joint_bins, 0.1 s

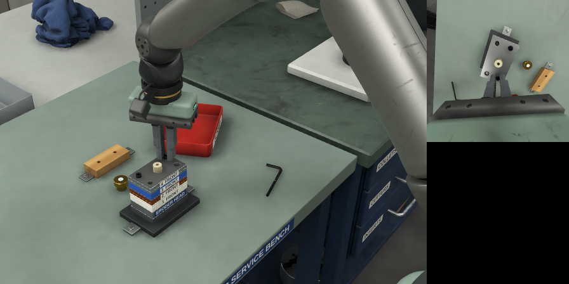R joints 1 35 -2 95 1 50 61, 587 -25 108, 0 0 -100, 90 43 0, 9. Torso joints 571. Camera -35 583 741, 53 -63 -58, -77 -64 0

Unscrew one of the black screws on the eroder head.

136 128 138 128 121 128 88 0 128
